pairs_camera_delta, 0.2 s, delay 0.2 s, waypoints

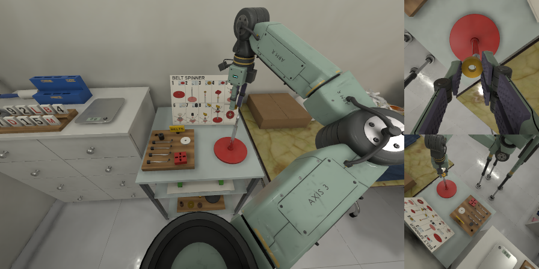R 129 -123 537, -1 70 71, 60 -56 56, 25. Base. Head -3 45. Camera 587, 0 -70 -71

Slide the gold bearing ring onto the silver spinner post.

position x=+24 y=+17 z=+9 rotation rx=+0.1 ry=+0.3 rz=-0.6 grip=-23 | base forward=+0 left=+1 turn_left=+0.0 | head pan=+0.1 tilt=+0.0
